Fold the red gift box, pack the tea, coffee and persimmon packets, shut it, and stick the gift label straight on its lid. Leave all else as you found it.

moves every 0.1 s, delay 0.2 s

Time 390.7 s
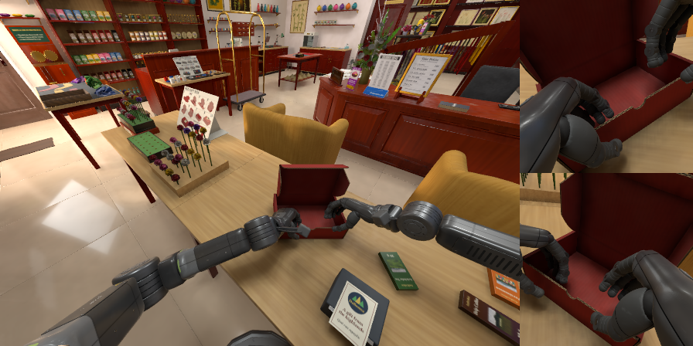C540 R561626331454589502477485596029t515524624i521569625m504569625r487569621l473572609e635568246 L534637332547588502476515404030t515475625i521431626m504431626r487430622l472429609e431618285 E502538

R499524500500500500500
R499512500
hold
R499499499
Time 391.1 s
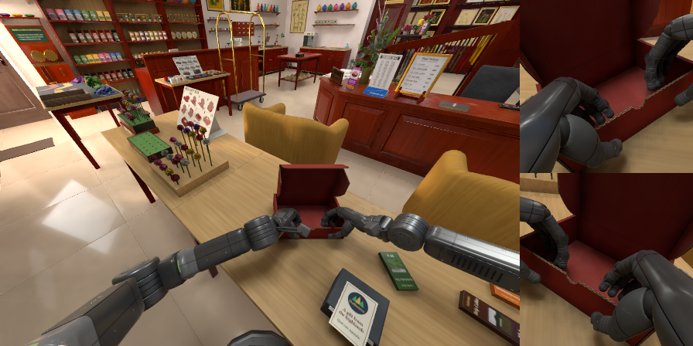C540 R560636331453588503478485596029t515524624i521569625m504569625r487569621l473572609e634573248 L534637332547588502476515404030t515475625i521431626m504431626r487430622l472429609e431618285 E502538

R499499499
hold
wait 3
L500498500
hold
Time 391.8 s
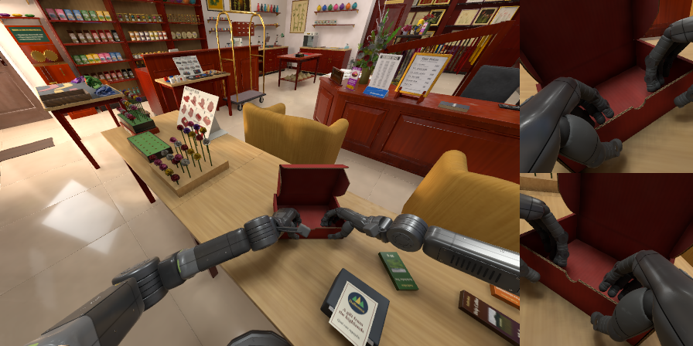C540 R561637332453588503478485596029t515524624i521569625m504569625r487569621l473572609e634573248 L534637332547588502476515404030t515475625i521431626m504431626r487430622l472429609e431618285 E502538

hold
hold
Rt500502500i500497500m500498500r500498500l500497500 Lt500496500i500503500m500504500r500503500l500503500
Rt500504500i500495500m500496500r500496500l500495500 Lt500494500i500506500m500506500r500505500l500505500
Rt500504500i500495500m500495500r500496500l500495500 Lr500505500l500505500
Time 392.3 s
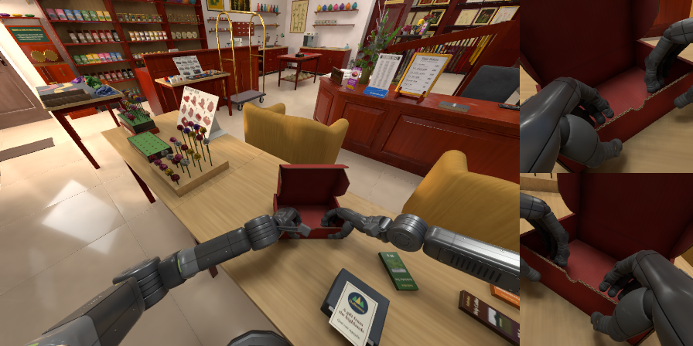C540 R561637332453588503478485596029t515525624i521569625m504569625r487569621l473571609e634573248 L534637332547588502476515404029t515475625i521431626m504431626r487431622l472429609e431618285 E502538

Rt500504500i500495500m500495500r500496500l500495500 Lt500495500i500506500m500506500r500505500l500505500
Rt500504500i500495500m500495500r500496500l500495500 Lt500495500i500506500m500506500r500505500l500505500
Ri500495500m500495500r500496500l500495500 Lt500495500i500506500m500506500r500505500l500505500
Rt500503500i500495500m500495500r500496500l500495500 Lt500495500i500506500m500506500r500505500l500505500
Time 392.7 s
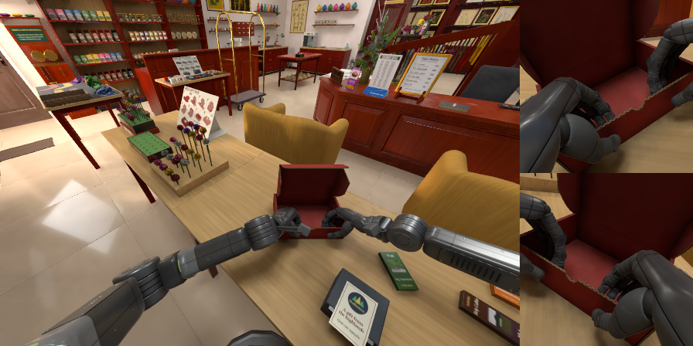C540 R561637332453588503478485596018t515529624i521562625m504563625r487564621l472565609e634573248 L534637332547588502476515404016t515469625i521438626m504439626r487437622l472435609e431618285 E502538

Rt500504500i500495500m500495500r500496500l500495500 Lt500495500i500506500m500506500r500505500l500505500
Rt500504500i500494500m500495500r500496500l500495500 Lt500495500i500506500m500506500r500505500l500505500
Rt500504500i500494500m500495500r500496500l500495500 Li500505499m500504499r500505500l501506500
Rt500504500i500495500m500495500r500496500l500495500 Lt501488495i499507497m500503498r500508500l501508500
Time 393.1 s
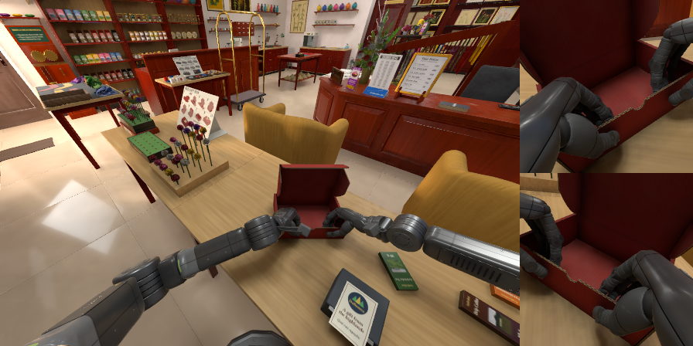C540 R561637332453588503478485596008t515533624i521556626m504557625r487559621l472559609e634573248 L534637332547588502476515404003t515463625i521445626m504446626r487443622l472441609e431618285 E502538

Rt500504500i500499499m500496500r500496500 L499500499t502475489i499513494m500504497
Rt500506498i500494498m500499499r500492500l500494500 Lt504467482i498518491m500506495
Rt502519492i499487494m500497497r500492500 Lt503469484m500507496l499501500
Rt503530485i499483492m501495496l500497500 Lt503469484i497520491m501508496r501502500l498501500
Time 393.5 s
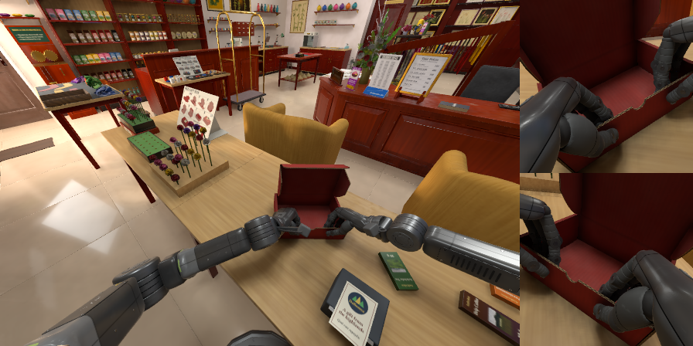C540 R561636332453588503477485596001t515536625i521553626m504551625r487554621l472554609e634573248 L534637332547588502476515404000t516460624i522446626m504449624r487451622l473449609e431618285 E502538

Ri499485492 Lm501507497
R499499499500501500500t503528487i500486493m500498499l499500500 L498498501500501499500r500501500l497501500e497496503
R496499499500506500500i503484492m500497499l498500500 L496498507500506499500
R493498500500512500500t504529486i503481491m500495498 L493498514500512500500
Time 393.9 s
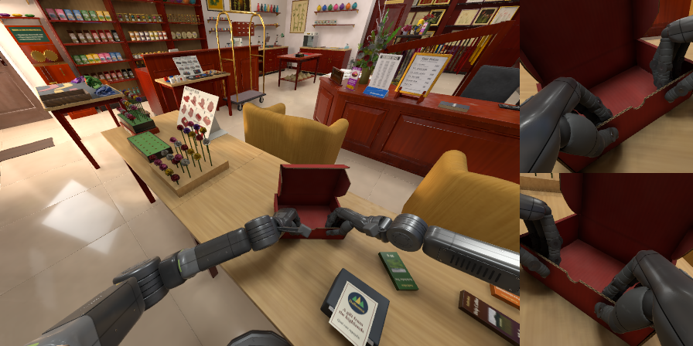C540 R560637331453588503477485596000t515538623i517551626m505549623r487547621l473550610e634573248 L535637332547588502475515404000t516460624i520446626m504450624r488453622l473450610e432618285 E502538

R491497502501516500500t503528486l497500500 L492498519500515500500
R491497504501517501500t503529486i500478490m500494497 L492498521500516499500
R491498506500517501500 L493499522500516499500
R491498507500517501500 L494499523500516499500
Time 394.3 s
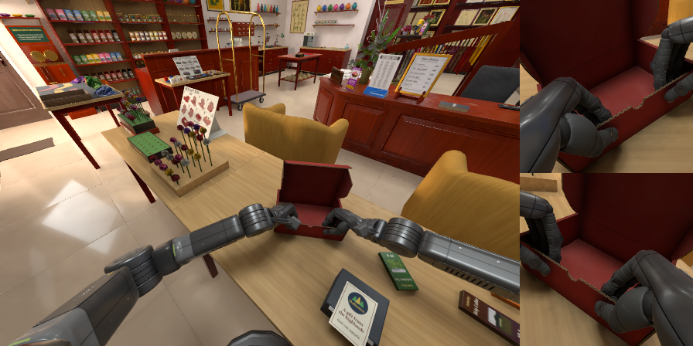C540 R558637332455589510492485599000t516539623i519553626m504549623r487547621l473550610e633576247 L533636337546589494460515409000t516460624i519446626m504450624r487453622l473450610e427612290 E502538

R490498508500517501500l495499500 L495499524500516499500
R490498508501517501500 L495499524500515499500
R490499508501517501500 L495500525500515500500t502470485i500520490l497500500
R491500508501516500500 L496500523500515500500
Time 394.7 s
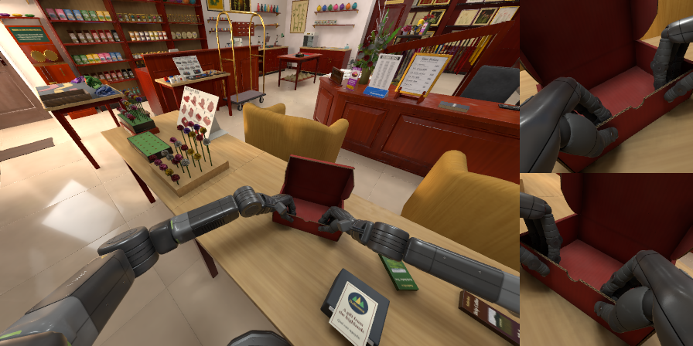C540 R555636335458589520514485598000t516539623i520552626m503548623r487547621l474550610e631584249 L531637345544588484441515420000t516460624i519446626m504450624r487453622l473450609e425603297 E502538

R494500505500511500500i499479490l493500500 L497500515500510499500
Le504495503
R500499499500502501500
Rt502530485i498480490l491500500 Ll495500500
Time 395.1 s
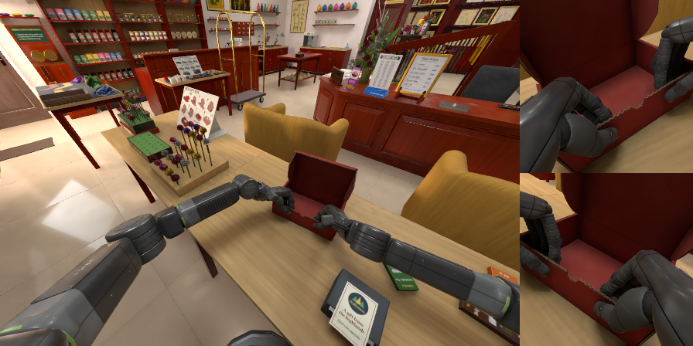C540 R552637338463589527531485594000t516539623i521552626m503548623r487547621l475551610e626592253 L530637352540589477429515432000t516460624i520446626m504450624r487453622l473450609e430597301 E502538

hold
Rt500516494i499490496m501497499l496500500 L498501500
Rt501500500i499500500m500499500l500499500 L498502500
R499491498t500499500i500501500m500501500r500501500l500501500 L498503500
R498478497t500498500i500501500m500502500r500502500 Ll494500500
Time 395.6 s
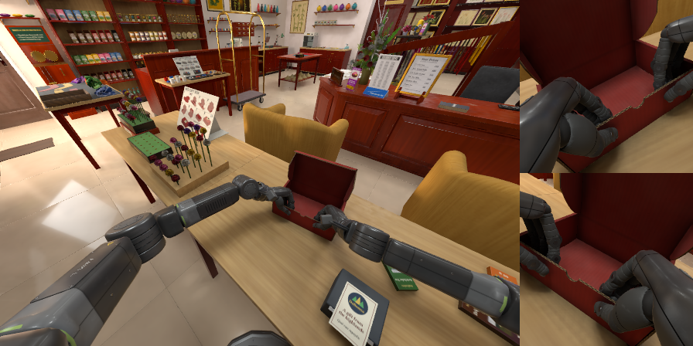C540 R553637339463589527531485594000t516538623i521552626m504548623r487547621l475551610e625593254 L531637353541589478428516432000t516460624i520446626m504450624r487453622l473450609e430596302 E502538

R497466497501501501500i500501499m500502499r500503500l500503500
R498463497501501500500t500497499i500501499m500502499r500504500l500503500
R505466496502501496500t499492500i500510499m499512500r500514501l499510500
R516474494504502490500t499487501i500514500m500516502r500518501l497521500
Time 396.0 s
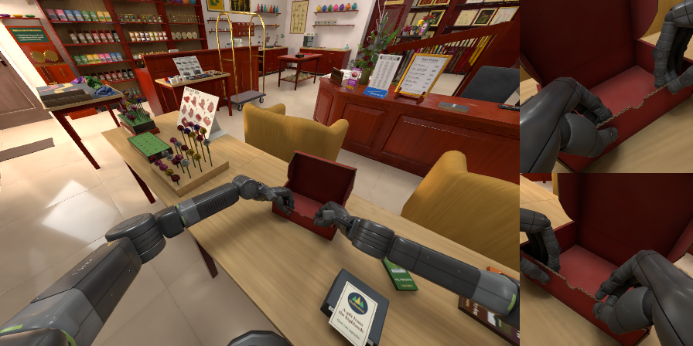C540 R552630338462588528532485593001t517536624i521554626m503551624r487549621l475553610e626591255 L530637353541589478429516432000t516460624i520446626m504450624r487453622l473450609e429597302 E502538

R525483491506503485500t499483501i500516500m500520502r500520500l498518500 Ll493500500
R530489490507503482500t499485500i500515500m501515501r501512499l499513500
R531493489507503481500t499491500m501511501r500510499l499509499
R532493490508503481500t500497500r500507500
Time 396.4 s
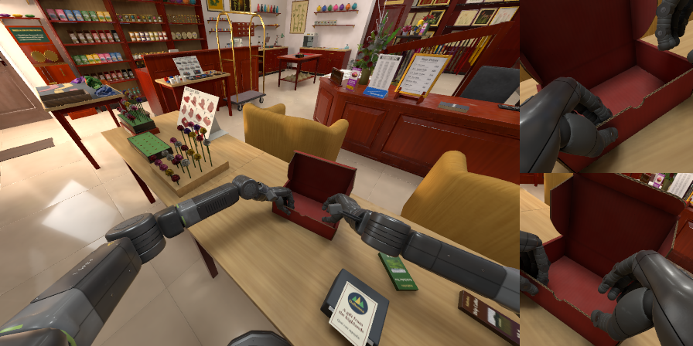C540 R558620336473590533533476591028t516524624i521568625m503567625r487567622l473571610e629585253 L530637353541589478429516432000t516460624i520446626m504450624r487453622l473450609e430597302 E502538

R532494490508503481500
R532494491508503481500 Lt501471486l492500500
R529496498506502484500
R523497511504500490500
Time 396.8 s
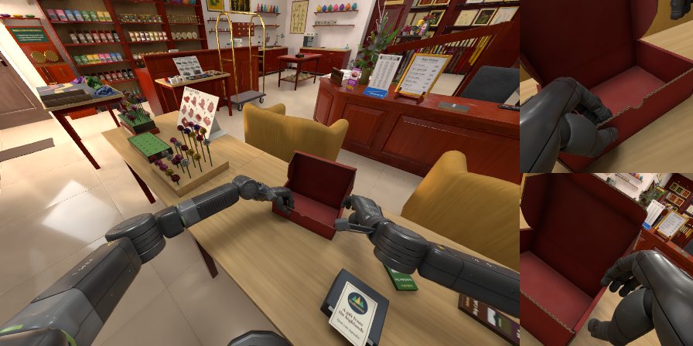C540 R572617333498590543528459587047t515516624i521577625m504578626r488578622l472580609e632581247 L530637353541589478429516432000t516459624i520446626m504450624r487453622l473449609e429597302 E502538

R517499522502498495500
R514500527
R509500522500498500500 Ll491500500
R504499512
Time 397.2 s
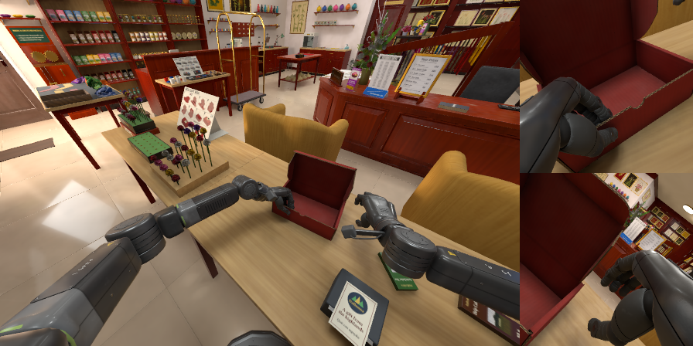C540 R583616336512586549521450584046t515516624i521577625m504578626r488578622l472580609e634578243 L530637353541589478429516431000t516460624i520446626m504450624r487453622l473449609e429597302 E502538

hold
hold
hold
R487501505505504498500 Lm501506497l490501500
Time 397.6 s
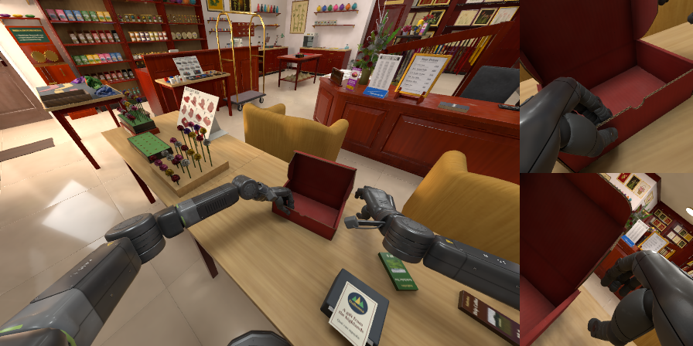C540 R585616342511587549520450584046t515516624i521577625m504578626r488578622l472580609e634578244 L530637353541589478429516431000t516459624i520446626m504450624r487453622l473448610e429597302 E502538

R475503510511508496500e482534527
R468505516514510496500
R472504521515510495500
R477504526512508496500
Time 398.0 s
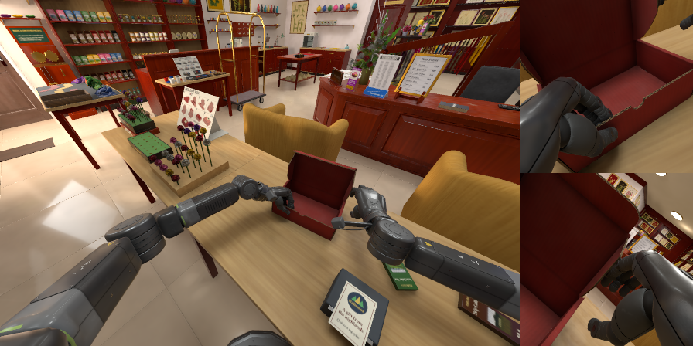C540 R580617344517581555523442578046t515516624i521577625m504578626r488578622l472580609e630584249 L530637353541589478429516431000t515459624i520446626m504450624r487453622l472448610e429596302 E502538

R483503529509506497500
R492500531505503498500
R498499530i500501500e488502517
R505498525
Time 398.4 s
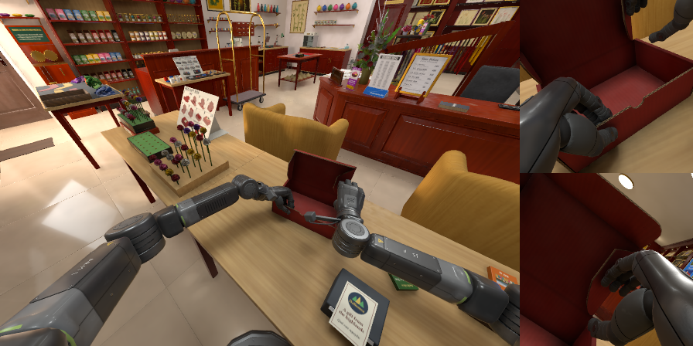C540 R573618355527571565528430566046t515516624i521577625m504578626r488578622l472580609e619598261 L530637353541589478429516431000t516459624i520446626m504449624r487453622l472448610e429596302 E502538

R507498520
R509499514 Lt501473487
R509498511i501502501
R507498507i501503501
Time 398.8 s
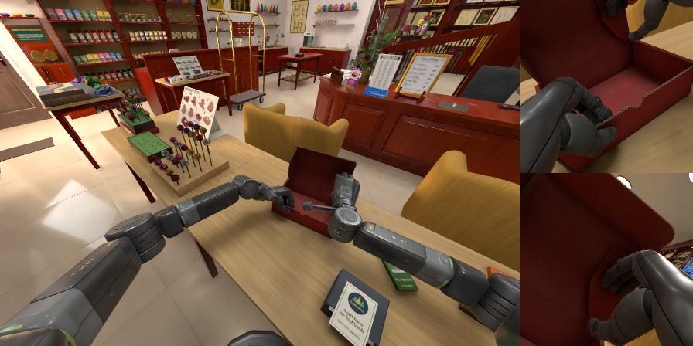C540 R575618365528571565527429565046t515516624i521576625m504577625r488578622l472580609e616598266 L530637353541589479429516431000t516459624i520445626m504449624r487453622l472448610e429596302 E502538

hold
R500499500
Ri499504500
hold
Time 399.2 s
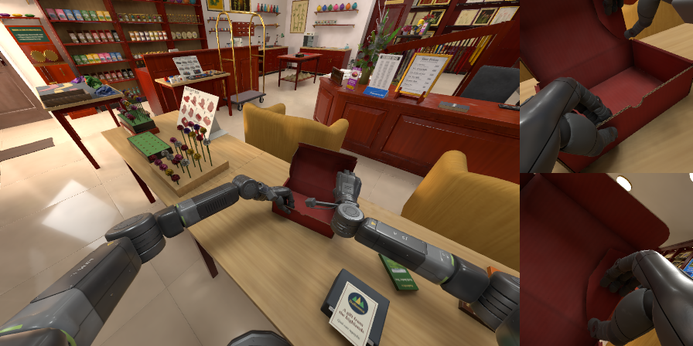C540 R577618367527571565527429565046t515516624i522576626m504578626r488578622l472580609e616598266 L530637353541589479429516431000t516459624i520445626m504449624r487453622l472448610e430596302 E502538

Ri499504500
Lt500473487l492503499
Ri500504500
hold
R498499497i500504500
R492499488i500504500
R485499477
R479499467e500505494
R478498461e501505493
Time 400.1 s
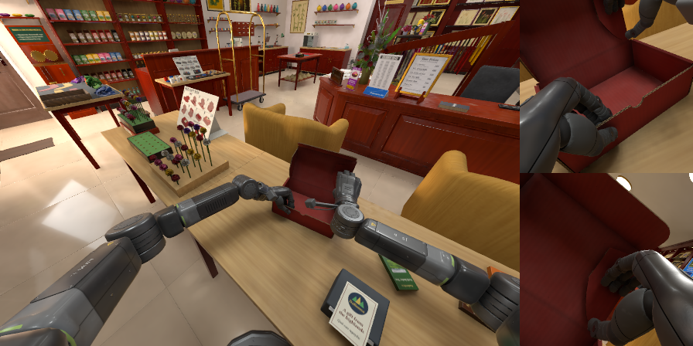C540 R576618366527571565527429565047t515516624i521578625m504578626r488578622l472580609e616598266 L530637353541589479429516431000t516459624i520445626m504449624r487453622l472448610e429596302 E502538

R480496457498499501500e505502490
R484493454496497501500i500499500
R488490454494495502500i500498500
R490490456494495502500i500497500
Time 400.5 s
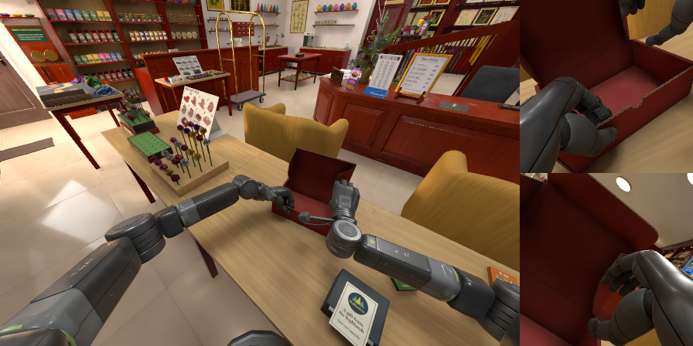C540 R569618352527571565528430566048t515516624i521581625m504578626r488578622l472580609e617600262 L530637353541589478429516431000t515459624i520445626m504449624r487453622l472448610e429596302 E502538

R494493470495496501500
R496496486
R498499498499500500500
R498499500
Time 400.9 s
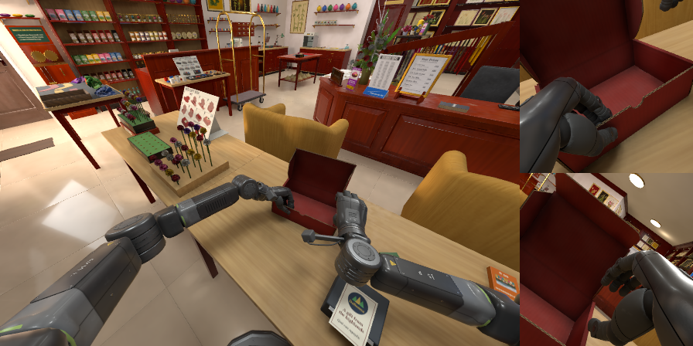C540 R565615336521576561525435572047t515516624i521578625m504578626r488578622l472580609e621598257 L530637353541589478429516431000t515459624i520445626m504449624r487453622l472448610e430596302 E502538

hold
R496487501498496500500t500505500i500495500m500494500r500494500l500493500 Lt499486495i500511496m500503499l497501500
R491466504493490501500t500511500i500489500m500488500r500489500l500488500e509477510 Lt500501500i500501500m500501500l499500500
R487448506490485501500t500511500i500488500m500488500r500488500l500489500e511466515 L499495498i500499500m500499500r500499500l500499500
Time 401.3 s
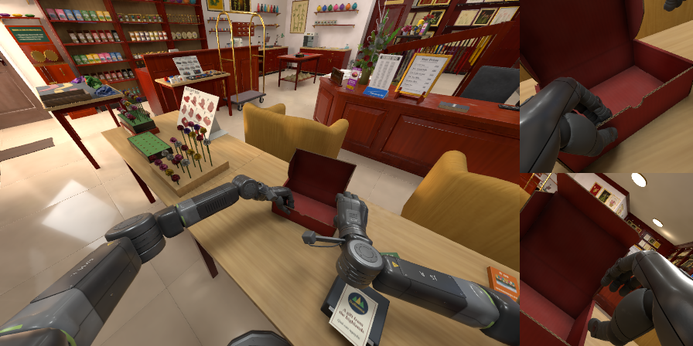C540 R565615336521577561525436572047t515516624i521578625m504578626r488578622l472580609e621598257 L530637353541589478429516431000t515459624i520446626m504449624r487453622l472448610e430596302 E502538

R485442506489484501500t500503500i500498500m500499500r500495500l500496500e509463518 L498482498t500501500i499498500m500498500r500498500l500498500
R484442505489483501500t501513497i500494498m500497498r500497500l500498500e506464518 L498469498499499500500t500501500m500497500r500497500l501498500
R484441505488483501500t499502500i500497500m500498500 L497462499t500502500i500498500m500497500r500496500l500496500
R484441505488483501500t500505499i500496500m500497500 L490461498501497501500t499509500i500492499m500490500r500488500l500491500
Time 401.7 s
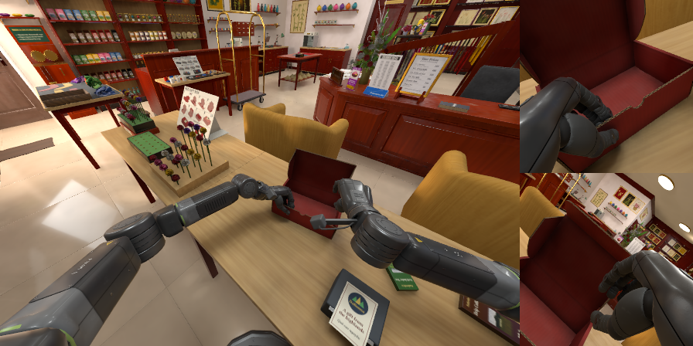C540 R560599337511583554513445582026t516526624i521567625m504567626r488567622l472568609e624588262 L530635353541588477429515431001t516462624i520443626m504448625r487452622l472447610e429595302 E502538

R483442506488483501500t501514496i500491498m500494499 L479460497503494501500t499509500i501490499m500490500l498486500
R486454504491486501500t500501500i500499500m500499500 L467461494505491503500i501494499r501493499l499489499
R491473501495492501500t500507498i500496499m500497499 L457462492507489505500t500503500m500496501r500493500l500494499
Rt499490503i500505502m500503501 L453464491508488506500i500501500
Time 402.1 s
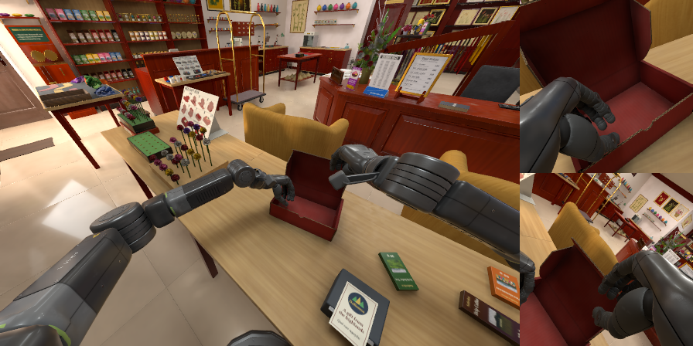C540 R554576340499591541494459591014t516534623i521562625m504564625r488566622l472568609e623575270 L526620353541589480432515428016t515468624i520436625m504439625r487442622l472438610e423589304 E502538

L453466490508488506500m500499500
Ri500504501 L453466491508487505500
L453466491508487506500l500501500e465479484
L453466491507487506500
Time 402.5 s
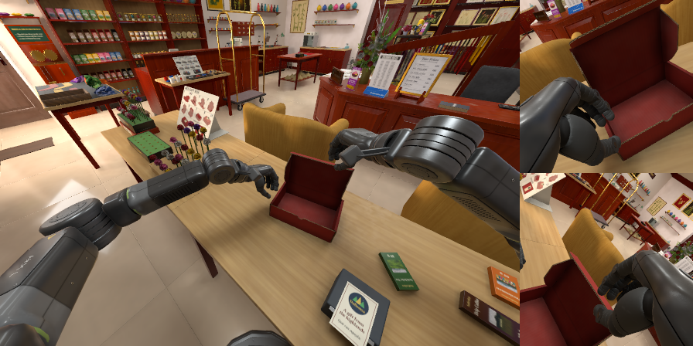C540 R552570340495593537488463592016t515532624i521563625m504564625r488566622l472568609e623571273 L509606350537593496443519420021t515471624i521435625m504435625r487435622l473432609e407582300 E502538

L453465491507488506500
L453466491507488506500
L453467491508487506500
L453466492508487506500
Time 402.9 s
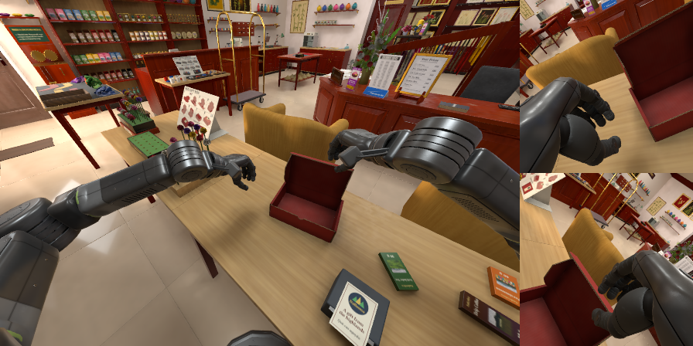C540 R552570340495593537488463592020t515529624i521565625m504565625r488566622l472568609e623572273 L491593348529595513457525413022t515471624i521435625m504435625r487435622l473433609e394574293 E502538

L453467492507487506500
L454466492507487506500
L453466491508487506500e479480476
L462473493506490505500
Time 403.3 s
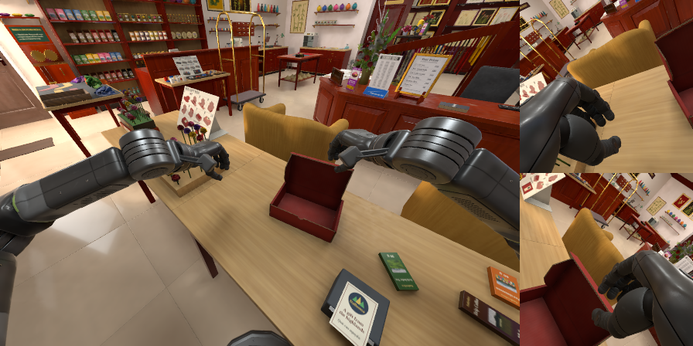C540 R552570340495593537488463592020t515529624i521565625m504565625r488566622l472568609e623572273 L472581346519594527470532410022t515471624i521435625m504435625r487435622l473433609e384567285 E502538

L479485496503495503500
hold
hold
hold
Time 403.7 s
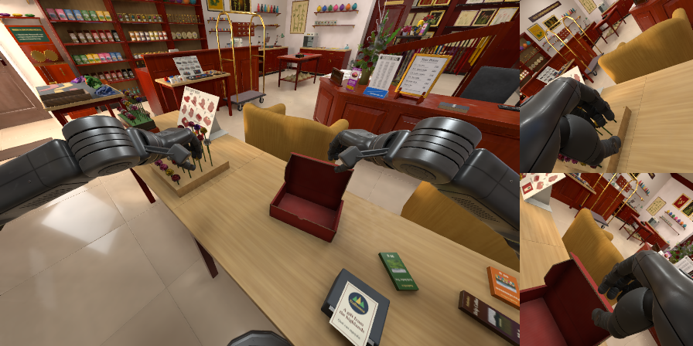C540 R552570340495593537488462592020t515529624i521565625m504565625r488566622l472568609e623572274 L457571344509593537480538409022t515471624i521435625m504435625r487435622l473433609e378562278 E502538

hold
hold
hold
R500499498 L501499499
hold
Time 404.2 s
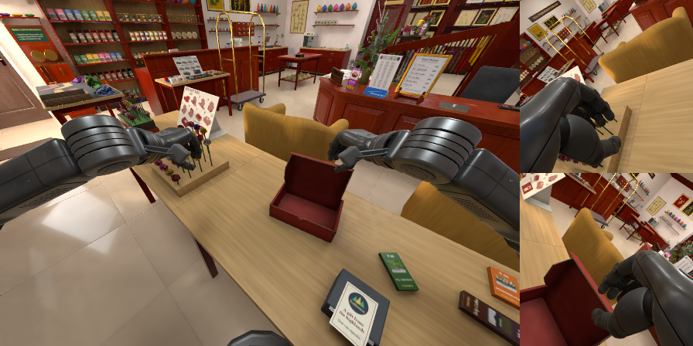C540 R552570340495593537488463592020t515529624i521565625m504565625r488566622l472568609e623572273 L457571344508593536480537409022t515471624i521435625m504435625r487435622l473433609e378561278 E502538

hold
hold
B500500497
B499500489
B498501477
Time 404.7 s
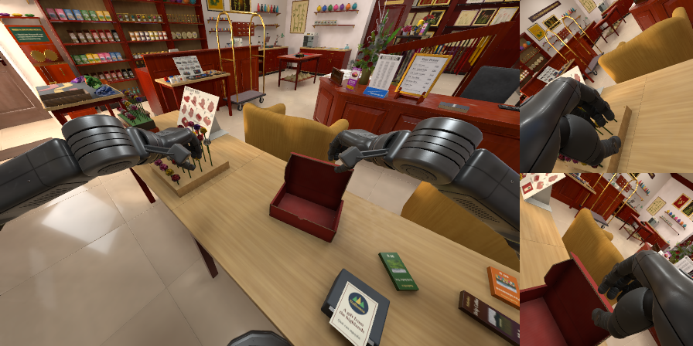C540 R552570340495593537488462592020t515529624i521565625m504565625r488566622l472568609e623572273 L457571344508593536480537409022t515471624i521435625m504435625r487435622l473433609e378561278 E502538

R501499499 B498502464
B497502451
B496502441
B495503432
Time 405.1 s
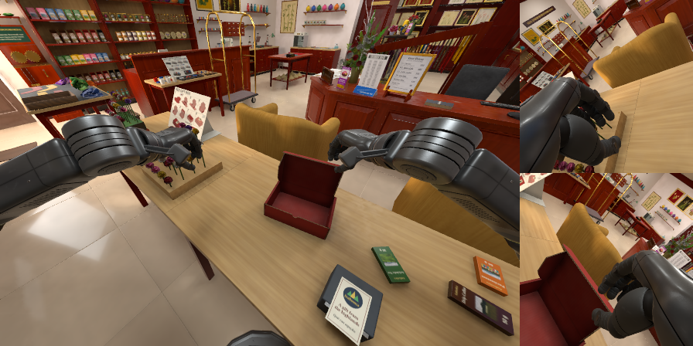C540 R552570340495593537488463592020t515529624i521565625m504565625r488566622l472568609e623572273 L457571344508593536480537409022t515471624i521435625m504435625r487435622l473433609e378561278 E502538

B495503426
B495503421
B495503419
B495504420
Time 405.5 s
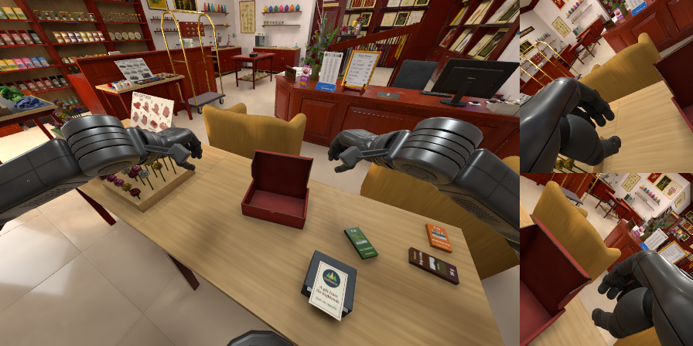C540 R552570340495593537488463592020t515529624i521565625m504565625r488566622l472568609e623572273 L457571344508593536480537409022t515471624i521435625m504435625r487435622l473433609e378561278 E502538

B495503422
B495503425
B495503431
B496503439
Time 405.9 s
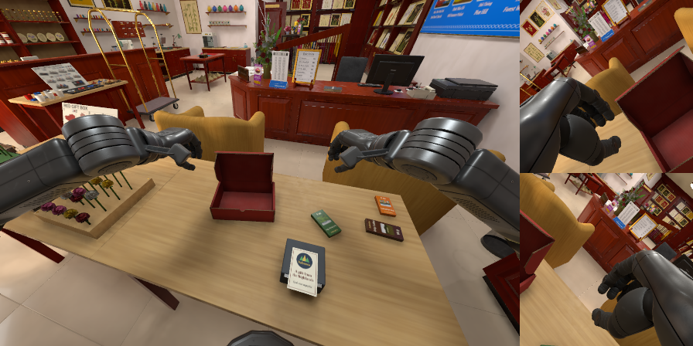C540 R552570340495593537488462592020t515529624i521565625m504565625r488566622l472568609e623572273 L457571344508593536480537409022t515471624i521435625m504435625r487435622l473433609e378561278 E502538

B497502449
B497501460
B498501473
B499501486
